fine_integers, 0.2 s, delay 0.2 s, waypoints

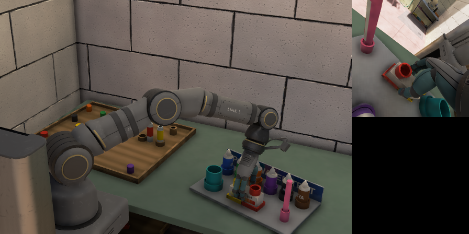R 386 -362 909, 12 -4 -99, -96 26 -12, 45, tips 13 11 105, 20 68 105, 5 68 105. Base. Camera -744 -634 1692, 82 36 -44, 41 -91 2
38643,-36183,90897,-18575,24411,-1586,4451,1265,1064,10455,1980,6776,10517,528,6776,10498,0,0,0

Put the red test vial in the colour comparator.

38726,-36027,93732,-18587,24419,-1694,4502,1270,1087,10457,1972,6836,10519,525,6785,10494,28,-6,-4
